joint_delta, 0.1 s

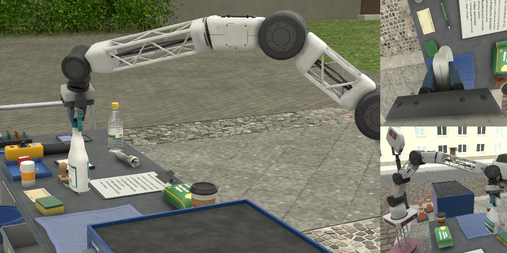R joints -5 31 14 59 -16 64 56, 1126 50 325, 22 -24 -95, -71 -70 1, 24. Camera 137 1810 785, 31 -92 -24, -94 -33 1

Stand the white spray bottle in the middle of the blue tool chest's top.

R498497490490502518496477
